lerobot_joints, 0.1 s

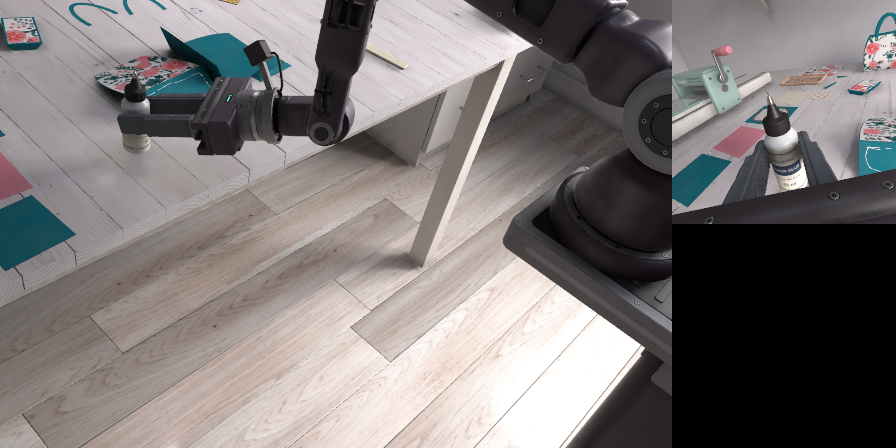R joints 1 79 12 109 -29 -76 -15, 661 150 76, 79 55 -27, 57 -82 0, 34. Camera 35 573 614, 41 -61 -67, -71 -68 18
{"j1.pos": 1.1, "j2.pos": 79.4, "j3.pos": 11.7, "j4.pos": 109.1, "j5.pos": -29.4, "j6.pos": -75.5, "j7.pos": -14.5, "grip.pos": 31}

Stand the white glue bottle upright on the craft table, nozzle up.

{"j1.pos": 1.0, "j2.pos": 81.5, "j3.pos": 11.6, "j4.pos": 107.4, "j5.pos": -29.6, "j6.pos": -75.8, "j7.pos": -14.8, "grip.pos": 29}
